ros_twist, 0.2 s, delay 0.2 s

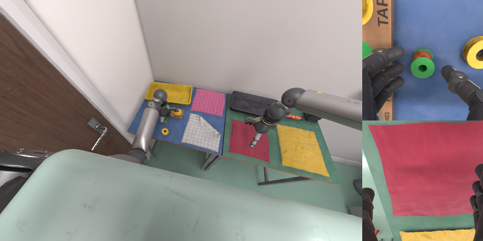R 512 -327 124, 0 1 -100, 100 -4 0, 126, tips 0 -75 145, 23 74 147, 0 74 147, -23 74 147. L 551 228 44, 0 0 -100, -100 -2 0, 49, tips 0 34 145, 23 -32 147, 0 -32 147, -23 -32 146. Base. Camera 122 13 777, 51 11 -85, 22 -98 0

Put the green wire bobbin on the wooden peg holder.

right_twist: {linear: {x: 0.000, y: 0.000, z: 0.000}, angular: {x: 0.00, y: 0.00, z: 0.00}}
right_gripper: {position: 0.126}
right_thumb: {thumb_x: 0.000, thumb_y: 0.000, thumb_z: 0.000}
right_index: {index_x: 0.000, index_y: 0.000, index_z: 0.000}
right_middle: {middle_x: 0.000, middle_y: 0.000, middle_z: 0.000}
right_ring: {ring_x: 0.000, ring_y: 0.000, ring_z: 0.000}
left_twist: {linear: {x: 0.000, y: 0.000, z: -0.005}, angular: {x: 0.00, y: 0.00, z: 0.00}}
left_gripper: {position: 0.016}
left_thumb: {thumb_x: 0.000, thumb_y: -0.031, thumb_z: 0.000}
left_index: {index_x: 0.000, index_y: 0.034, index_z: 0.000}
left_middle: {middle_x: 0.000, middle_y: 0.034, middle_z: 0.000}
left_ring: {ring_x: 0.000, ring_y: 0.030, ring_z: 0.000}
cmd_vel: {linear: {x: 0.000, y: 0.000}, angular: {z: 0.00}}
